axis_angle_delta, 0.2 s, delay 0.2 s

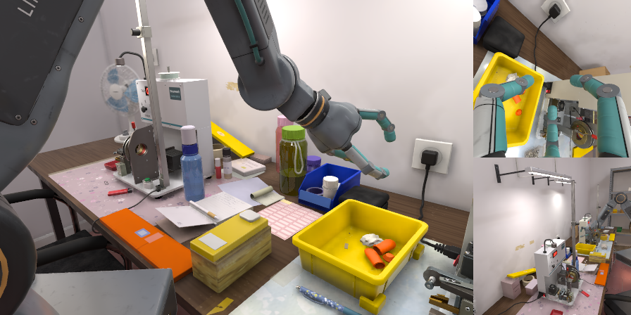R 539 344 219, 79 20 -59, 49 -77 40, 66, tips 0 -41 147, 35 21 147, -35 21 146. Camera 292 -183 406, -1 95 -32, 100 0 -5

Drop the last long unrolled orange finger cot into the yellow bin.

done
